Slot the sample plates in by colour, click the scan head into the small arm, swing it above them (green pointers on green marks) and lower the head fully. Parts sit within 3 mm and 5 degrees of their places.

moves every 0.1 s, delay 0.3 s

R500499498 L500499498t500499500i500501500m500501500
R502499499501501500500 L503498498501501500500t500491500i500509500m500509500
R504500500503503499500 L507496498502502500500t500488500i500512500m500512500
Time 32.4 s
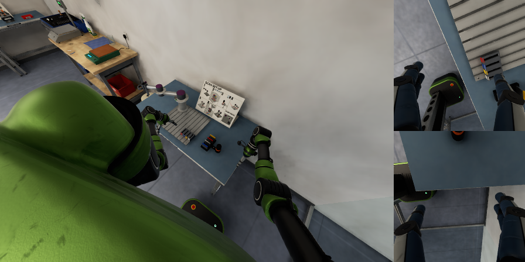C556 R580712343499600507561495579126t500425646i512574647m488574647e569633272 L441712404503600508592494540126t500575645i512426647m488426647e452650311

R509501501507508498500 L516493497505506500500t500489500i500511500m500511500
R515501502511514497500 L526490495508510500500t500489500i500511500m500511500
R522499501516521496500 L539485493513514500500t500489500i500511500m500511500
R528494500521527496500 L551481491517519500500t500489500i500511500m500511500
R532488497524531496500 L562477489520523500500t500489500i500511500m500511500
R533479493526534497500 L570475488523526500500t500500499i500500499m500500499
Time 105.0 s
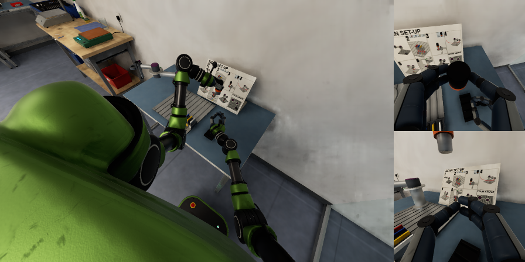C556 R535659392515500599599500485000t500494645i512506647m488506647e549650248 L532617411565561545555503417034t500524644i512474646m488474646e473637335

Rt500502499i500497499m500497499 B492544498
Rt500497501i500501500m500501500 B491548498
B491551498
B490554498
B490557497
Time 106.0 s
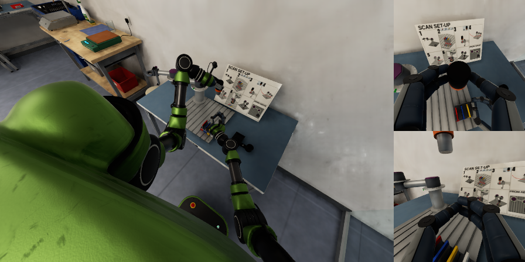C556 R535659392515500599599500485000t500496644i512505646m488505646e549650248 L532617411565561545555503417034t500525644i512474646m488474646e473637335

Rt500501500m500499500 B488569497
Ri500499500 B487570497
B487570497
B487570497
B487570497
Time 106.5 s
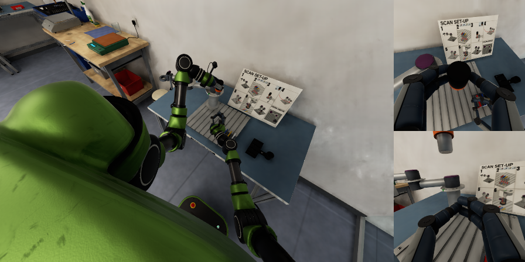C556 R535659392515500599599500485000t500496644i512505646m488505646e550650248 L532617411565561545555502417034t500525644i512474646m488474646e474637335

B487569497
B488568497
B488567497
B488566497
B489564497
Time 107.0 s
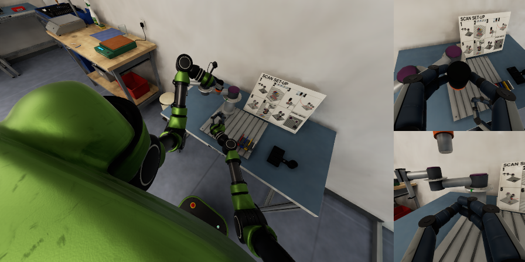C556 R535659392515500599599500485000t500497644i512505646m488505646e550650248 L532617411565561545555502417034t500525644i512474646m488474646e474637335

B489561497
B489559497
B490556498
B491553498
B491549498
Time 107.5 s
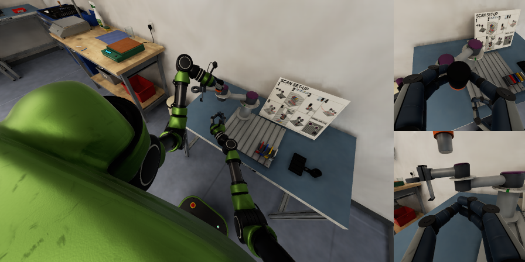C556 R535659392515500599599500485000t500497644i512505646m488505646e550650248 L532617411566561545555502416034t500525644i512474646m488474646e474637335

L501499498 B491546498
B492543498
B493539498
B494534498
B495530499
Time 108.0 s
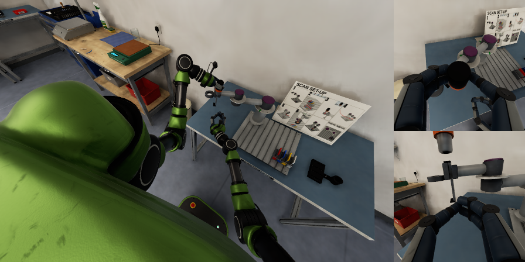C556 R535659392515500599599500485000t500497644i512505646m488505646e548650248 L532617411565561545555502416034t500525644i512474646m488474646e472637335

B495526499
B496521499
B497516499
B498511499
B499507500
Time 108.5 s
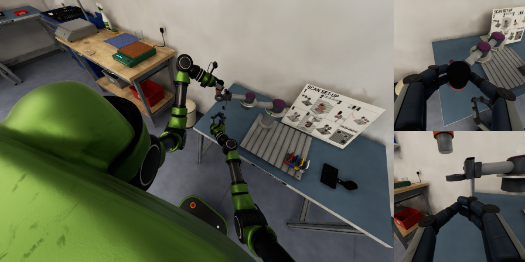C556 R535659392515500599599500485000t500497644i512505646m488505646e550650247 L532617411565561545555502416034t500525644i512474646m488474646e474637334

hold
Ri500498500
Rm500498500
hold
hold
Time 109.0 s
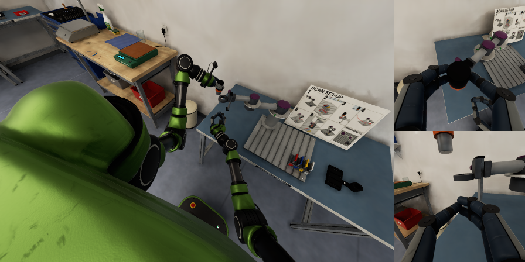C556 R535659392515500599599500485000t500497644i512505646m488505646e550650248 L533617411566561545555502416034t500525644i512474646m488474646e474637335

hold
hold
hold
hold
hold
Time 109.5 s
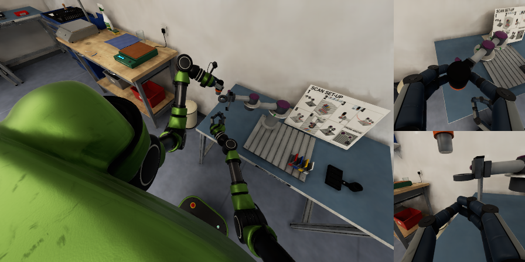C556 R535659392515500599599500485000t500496644i512504647m488504647e550650248 L532617411565561545555502416034t500525644i512474646m488474646e474637335

hold
R501498505 L504500500
R502498512 L510502503
R505497524 L520506508
R506497533 L527511512500499499500
R507497538 L526518512
R507496537501499500500 L520523509
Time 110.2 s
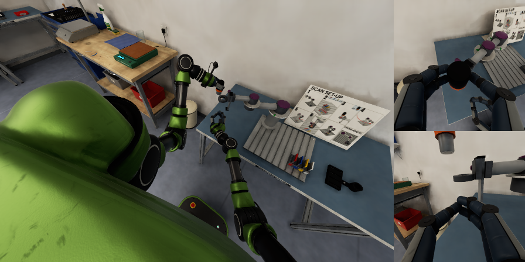C556 R535659394515500599599500485000t500496644i512504647m488504647e550649250 L534617412566561545555502416034t500525644i512474646m488474646e474637335

R505493527 L512523504
R503490515 L505519500
R501491506 L502511498
hold
hold
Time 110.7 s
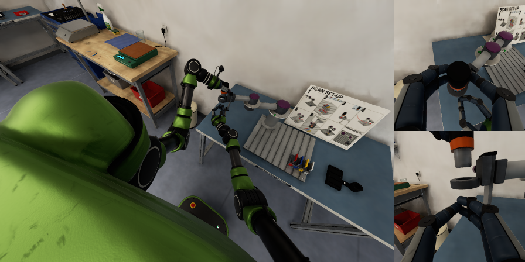C556 R538658408514499599599500486000t500496644i512504647m488504647e550641264 L542625416566560545556502417034t500525644i512474646m488474646e477637334

hold
hold
hold
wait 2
Lt500478493i500522492
hold
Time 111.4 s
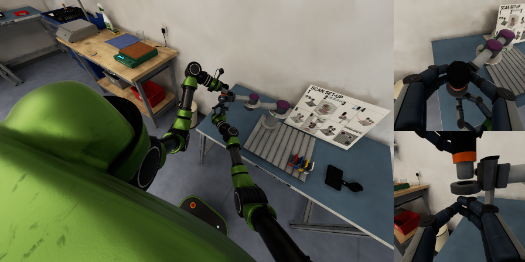C556 R538656409514499599599500486000t500496644i512504647m488504647e550640266 L542628416566560545556502417034t500525644i512474646m488474646e477638333

hold
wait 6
Li500520493m500521492
hold
hold
hold
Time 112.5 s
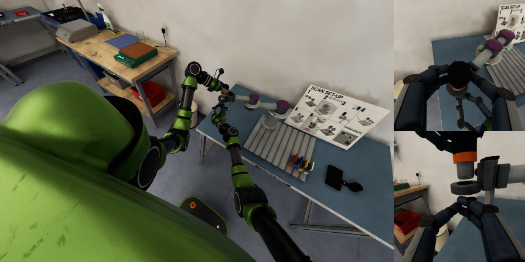C556 R538656409514499599599500486000t500496644i512504647m488504647e550640266 L542628416566560545556502417034t500526645i512475646m488475646e477638333

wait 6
L499502499
L499506499501500500500
L499512499
L499515498
L500517498
L500518498
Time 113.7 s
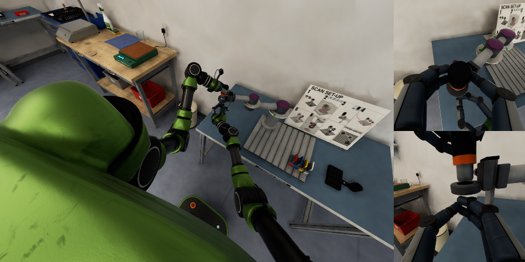C556 R538656409514499599599500486000t500496644i512504647m488504647e550640266 L542629416566560546556502417034t500526645i512475646m488475646e477638333

L500518499
L500519498
L500517498
L500516498
hold
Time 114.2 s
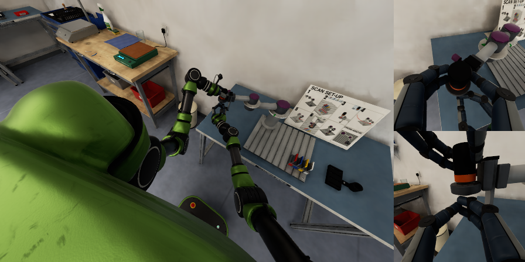C556 R538656409514499599599500486000t500496644i512504647m488504647e550640266 L542636416566560546556502417034t500526645i512475646m488475646e476640330

hold
L500507498
Lt500476492
hold
hold
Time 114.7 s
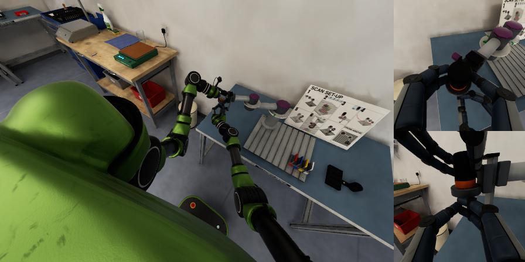C556 R538657409514500599599500486000t500496644i512504647m488504647e550640267 L542639416566559546556502417034t500526645i512475646m488476646e476641328

Rt500501500
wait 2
R500495494 L500505498
R499496487 L500504499
R498497473 L500502499
R499500456500501500500 L500500499
R507500442499502500500t500497501i500503500m500503500 L500498499
R520507432497504501500t500486501i500513500m500512500 L500494499
R537503433496506501500t500483500i500521500m500521500
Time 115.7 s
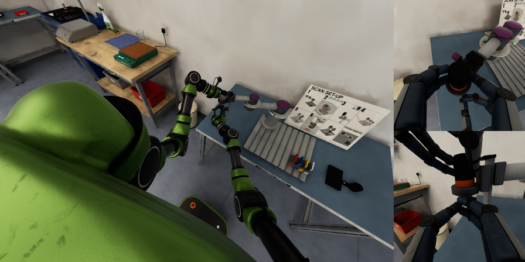C556 R538656405514499599599500486000t500496645i512504647m488504647e550642263 L542640416566560546556502417034t500526645i512475646m488476646e476641328

R551499436495508502500t500479500i500520500m500520500
R559497439494509502500 L500494495501499500500
R563496441494510502500 L500495489501498500500
R565496442494510502500 L499495478501494500500
R565496442494510502500 L499496465501491500500
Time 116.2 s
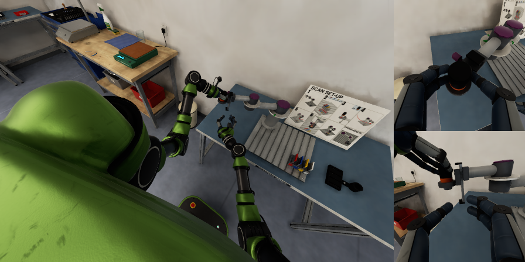C556 R549656381520504598598501480030t500476645i512524647m488524647e552653238 L542640416566560545556502417034t500526645i512475646m488476646e476641329

R565496441494510502500 L501497450501487500500
R565496441494510502500 L504497438501483500500
R565496441494511503500 L507495429501480500500
R565496442494511503500 L511495424501479500500
R566497442494511503500 L516496423501479500500
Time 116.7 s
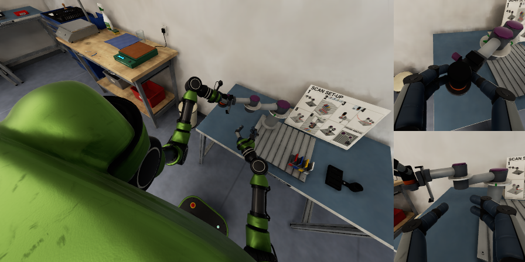C556 R575654358532512594595501467039t500471645i512528647m488528647e553657218 L541639406560560552564502423034t500526645i512475646m488475646e475646320

R565497443493510503500 L521496424501479500500
R565496442493510503500 L525497426501479500500
R565496442493509504500 L529497427501478500500
R565495442493509504500 L534497430501478500500
R564495442492509505500 L538497432501479500500
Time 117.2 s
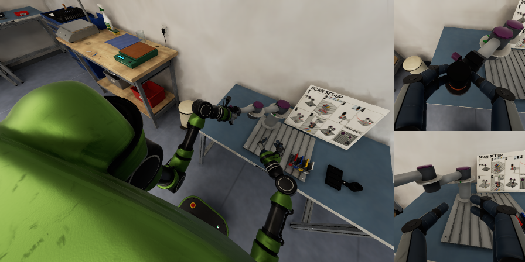C556 R601652336544521587589501455039t500471645i512528647m488528647e549657207 L546639378542560568584503445034t500525645i512474646m488475646e472655293

R564495442492509505500 L542497434501479499500
R564495442491509506500 L546497437501479499500t500479492i500521493m500521493
R564494441491509506500 L549497440501479499500
R563494441491509507500 L552497443501479500500
R563494440492509507500 L551497450501480500500
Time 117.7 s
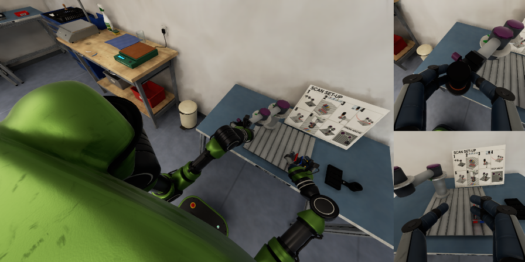C556 R627649314552532579584501445039t500471645i512528647m488528647e547657209 L559639352520560577596503473034t500525645i512474646m488474646e469657282

R563494441492509507500 L547497458501483500500
R563493441492508507500 L537497469501487499500
R562492441491508507500 L526499479501491499500t500480493i500520494m500520494
R557493445492508507500 L515499488t500491498i500509498m500509498
R550493450492507506500 Lt500501500i500499500m500499500
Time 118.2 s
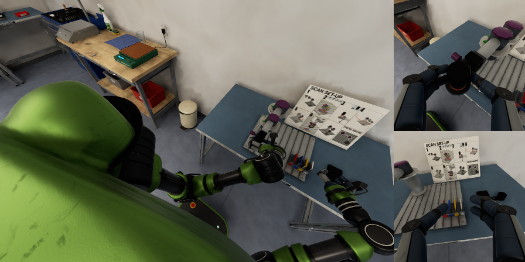C556 R652646291557544569577501436039t500471645i512528647m488528647e557657215 L577639332498560580600503500034t500525645i512474646m488474646e487654281

R539494461494506505500 L501499498500501500500t500502500i500498500m500499500
R528495472495504503500 L499499500500504500500t500503500i500498500m500498500
R516497484 L497500500501510500500t500503500i500497500m500497500
L496500501501517500500t500503500
L494501501502525499500m500498500
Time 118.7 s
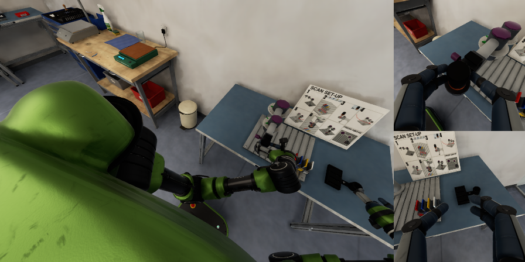C556 R673644271559556559571501429039t500471645i512528647m488528647e575654216 L582639327494560580600501506038t500527645i512471647m488472646e495651280

R499498499 L493501501502532498500t500502500i500500499m500499500
L492501501502537498500t500502500i500500499
L493500501501539499500t500502500i500500501
L494499502500540499500i500499501
L495498502500540499500
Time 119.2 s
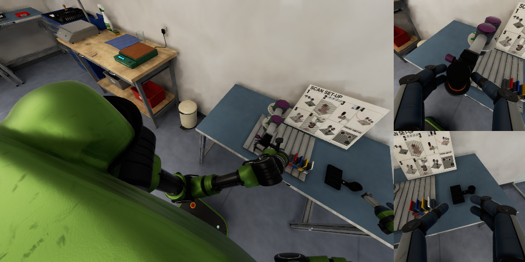C556 R676644268559558557569500428039t500471645i512528647m488528647e579652216 L582639328519558579597501477045t500530645i512469646m488469646e485654281

L496498502500537499500
L496497501500533499500
L497498501500525499500
L498498500500518499500t500499500i500502500m500501500
L498499500500511499500t500496500i500505500m500505500
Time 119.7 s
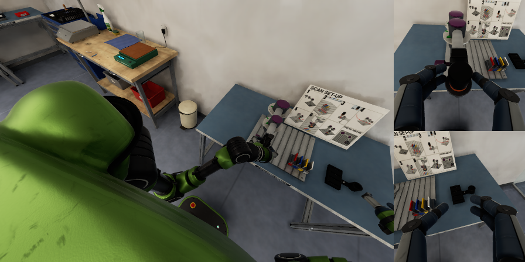C556 R676644268559557557569500428039t500471645i512528647m488528647e580652216 L581639328557558559572501430046t500532645i512468647m488469646e471656282

Li500505500
L498499500t500496500i500505500m500505500
Lt500499500i500505500m500504500
Li500501500m500501500
Lt500489497i500508498m500508498
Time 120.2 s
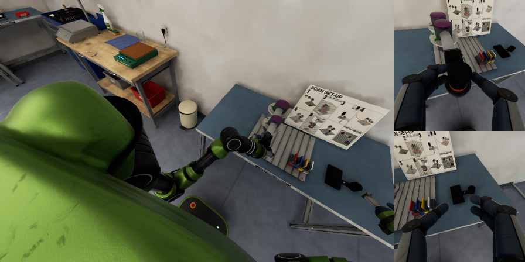C556 R676644267559558557569500428039t500471645i512528647m488528647e580652216 L581639328568557546556500417039t500529645i512473647m488473646e470656283

Lt500479493i500516495m500515496
Lt500474490i500520493m500520494
L497499501500501500500
L494499503500504500500t500475490i500521493m500521493
L489499509500509501500
L483499514500515500500
L478499520500520500500
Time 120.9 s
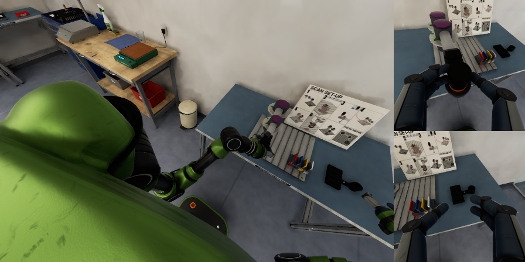C556 R676644267559558557569500428039t500471645i512528647m488528647e579652216 L581639328568557546555500417034t500526644i512475646m488475646e470656283

L475499526500523500500
L475499529500523500500
L477499530500523500500
L486499524500519500500
L498499515500514500500
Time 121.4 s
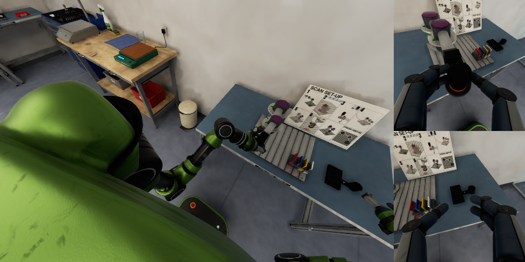C556 R676644268559557557569500428039t500471645i512528647m488528647e580652216 L575639334575558532538501408034t500526644i512476646m488475646e472656287

L515499501
L532499489500501500500
L548499479500495499500i500517494m500518495
L560499473500491499500
L567499471501487499500
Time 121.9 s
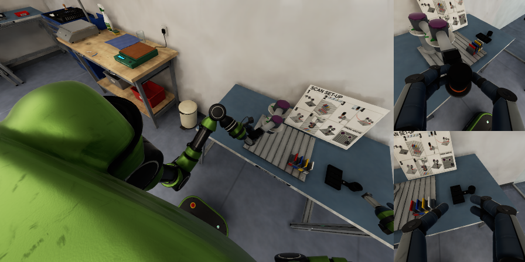C556 R676644268559557557569500428039t500471645i512528647m488528647e580652216 L571639341581558513515500401033t500527644i512477646m488476645e477654296

L570499472501485499500
L571499474501483499500
L572499478500482499500
L572499481500481499500
L573499485500480499500
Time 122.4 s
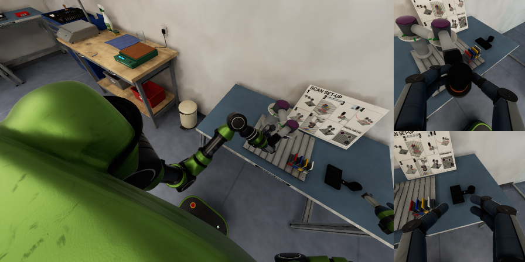C556 R676644268559557557569500428039t500471645i512528647m488528647e580652216 L592639331578558521526500403033t500527644i512478646m488476645e484653294

L574499488501479499500
L574499492501479498500
L571499495501479498500
L567499499500479498500
L559499501500481499500
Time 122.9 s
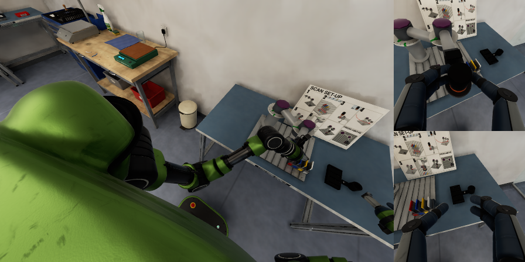C556 R676644268559557557569500428039t500471645i512528647m488528647e580652216 L621639323570558540549501413033t500527644i512477646m488476646e501648292

L552499503500483499500
L542499504501486499500
L534499505501488499500
L526499505501491499500
L520499504500493499500
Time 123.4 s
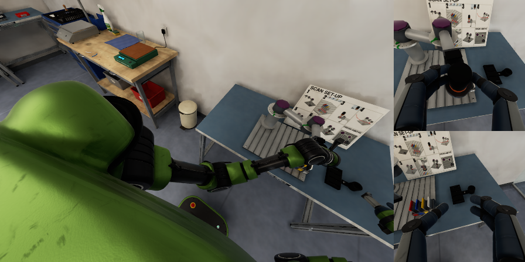C556 R676644268559558557569500428039t500471645i512528647m488528647e579653216 L646639323557558558571501429033t500526644i512477646m488476646e521636289

L513499503500495499500
L507499502
hold
hold
hold
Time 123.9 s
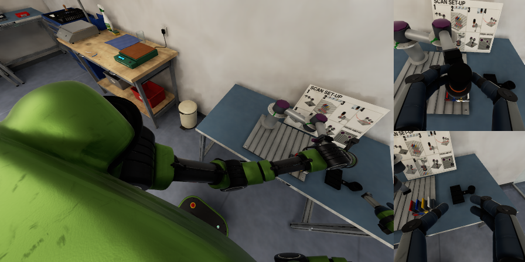C556 R676644268559557557569500428039t500471645i512528647m488528647e579653216 L657639324550558565579501439033t500526644i512477646m488476646e532626288

hold
hold
hold
R497499501 Lt500475491i500519493m500520494
hold
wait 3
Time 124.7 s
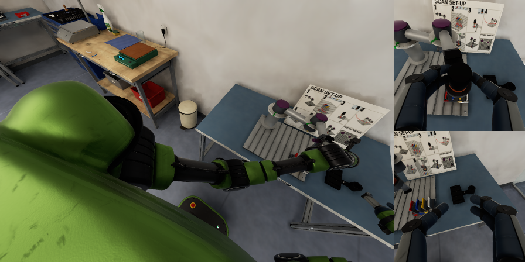C556 R675644268559557557569500428039t500471645i512528647m488528647e579653216 L658639324549558565580501440033t500526644i512477646m488476646e532625288

L500499503
L502502505
L502510506
L500521505
R499499501 L499533504
L498540503
L498540502
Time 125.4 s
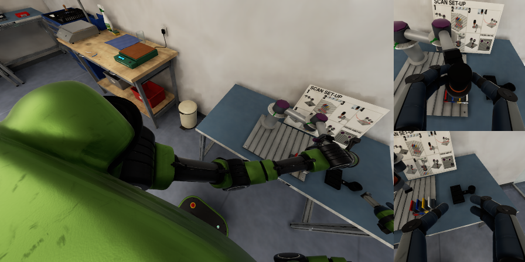C556 R675644268559557557569500428039t500471645i512528647m488528647e579653216 L659640325549557565580500440033t500527644i512477646m488476646e533624289

L498537502
L498530501
L498523501
L498515501
hold
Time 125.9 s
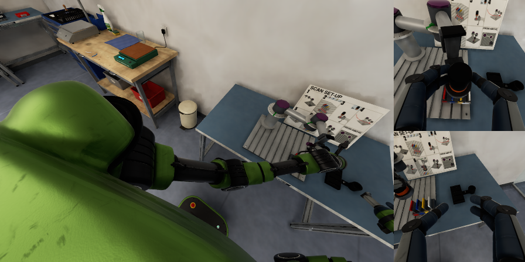C556 R675644268559557557569500428039t500471645i512528647m488528647e579653216 L659653326549557565580501440033t500527644i512477646m488476646e532626288

hold
hold
L498505501
L499504501
L500502500
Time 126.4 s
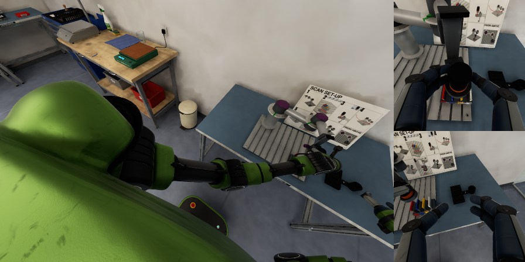C556 R676644268559557557569500428039t500471645i512528647m488528647e579653216 L660657326550557566580500440033t500527644i512477646m488476645e532626289

L500501500t500481494i500514495m500515496
Lt500493499i500505499m500505499
Lt500501500i500499500m500499500
Lt500502500i500498500m500498500
Lt500503500i500497500m500497500
Lt500503500i500496500m500496500
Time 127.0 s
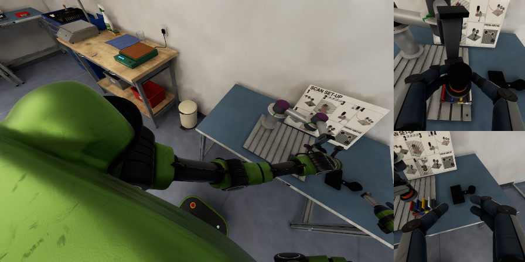C556 R676644268559557557569500428039t500471645i512528647m488528647e579653216 L660657325549557566580501440035t500527644i512476646m488475646e532625288

Lt500506501i500492500m500494501
hold
Lt500503501
Lm500498500
L498498499t500503500i500495500m500495500
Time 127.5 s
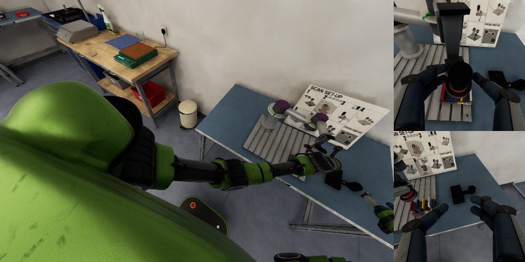C556 R675644268559558557569500428039t500471645i512528647m488528647e579653216 L660658325549557566580501440047t500533645i512469647m488469646e532625288

L496497495t500509500i500490500m500490500
L492494490
L484489480
L477483471
L470477461
L467473456
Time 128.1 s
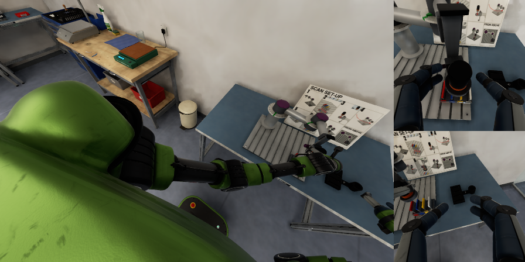C556 R675644268559558557569500428039t500471645i512528647m488528647e579653216 L659657324549557566580500440066t500542645i512459647m488460647e531626287

L466472456
L469474460
L475479470
L483485479500499500500
L490491488
